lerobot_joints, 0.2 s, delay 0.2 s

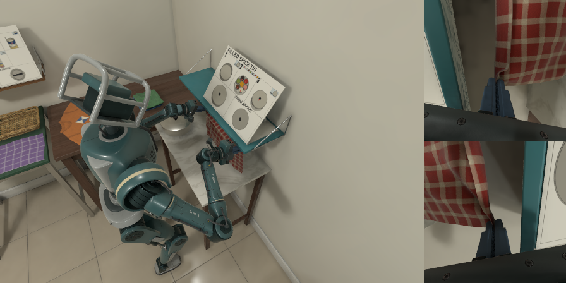R joints 46 39 -62 127 -6 -81 149, 528 -131 246, 95 1 -31, 31 17 94, 2. L joints 12 29 -16 129 0 -66 108, 528 231 237, 95 0 -32, -31 27 -91, 2. Torso joints 426. Base. Camera 47 -676 1084, 34 58 -74, 87 -50 1
{"right_j1.pos": 46.3, "right_j2.pos": 38.8, "right_j3.pos": -61.9, "right_j4.pos": 126.7, "right_j5.pos": -6.3, "right_j6.pos": -81.0, "right_j7.pos": 149.5, "right_grip.pos": 2, "left_j1.pos": 12.3, "left_j2.pos": 29.3, "left_j3.pos": -16.3, "left_j4.pos": 129.4, "left_j5.pos": 0.1, "left_j6.pos": -66.3, "left_j7.pos": 107.7, "left_grip.pos": 2, "t1.pos": 426.3, "forward.pos": 0.0, "left.pos": 0.0, "turn_left.pos": 0.0}

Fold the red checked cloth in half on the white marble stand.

{"right_j1.pos": 45.0, "right_j2.pos": 38.7, "right_j3.pos": -61.4, "right_j4.pos": 127.6, "right_j5.pos": -2.4, "right_j6.pos": -83.5, "right_j7.pos": 148.5, "right_grip.pos": 0, "left_j1.pos": 11.5, "left_j2.pos": 29.2, "left_j3.pos": -16.4, "left_j4.pos": 130.9, "left_j5.pos": 2.5, "left_j6.pos": -72.2, "left_j7.pos": 107.4, "left_grip.pos": 0, "t1.pos": 426.3, "forward.pos": 0.0, "left.pos": -0.2, "turn_left.pos": 0.0}
